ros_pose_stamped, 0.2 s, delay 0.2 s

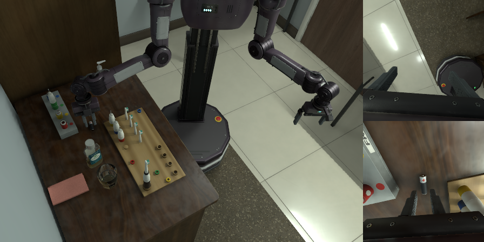R 343 -535 41, 20 7 -98, -33 94 0, 27. L 375 457 106, 0 0 -100, 0 -100 0, 110. Base. Camera 1217 -239 1256, -59 8 -80, 4 100 7
right_pose: {position: {x: 0.3434, y: -0.5346, z: 0.0411}, orientation: {x: -0.167, y: 0.980, z: 0.019, w: 0.105}}
right_gripper: {position: 0.0266}
left_pose: {position: {x: 0.3750, y: 0.4573, z: 0.1061}, orientation: {x: 1.000, y: 0.000, z: -0.001, w: 0.000}}
left_gripper: {position: 0.1100}
base: {forward: 0.0000, left: 0.0000, turn_left: 0.000}

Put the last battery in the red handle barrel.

right_pose: {position: {x: 0.3263, y: -0.5395, z: 0.0433}, orientation: {x: -0.161, y: 0.934, z: 0.055, w: 0.314}}
left_pose: {position: {x: 0.3752, y: 0.4573, z: 0.1059}, orientation: {x: 1.000, y: 0.000, z: -0.001, w: 0.000}}
